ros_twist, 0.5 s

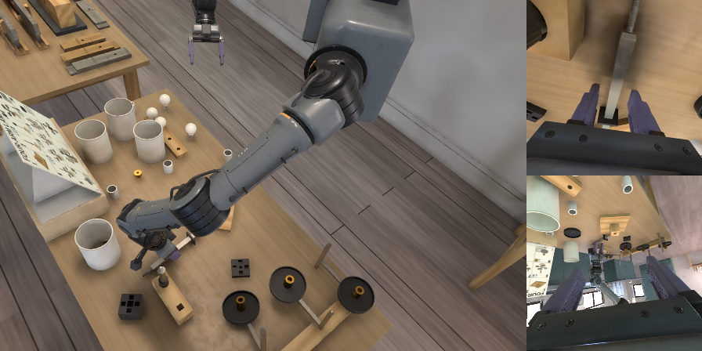R 435 -253 348, -25 74 -62, -95 -31 0, 94. L 385 334 37, -19 -28 -94, 82 -57 0, 45. Base. Camera 128 859 1145, 2 -63 -77, -98 -18 12

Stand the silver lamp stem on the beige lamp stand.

right_twist: {linear: {x: 0.000, y: 0.000, z: 0.000}, angular: {x: 0.00, y: 0.00, z: 0.00}}
right_gripper: {position: 0.094}
left_twist: {linear: {x: -0.007, y: -0.009, z: -0.029}, angular: {x: 0.00, y: 0.00, z: 0.00}}
left_gripper: {position: 0.045}
cmd_vel: {linear: {x: 0.000, y: 0.000}, angular: {z: 0.000}}
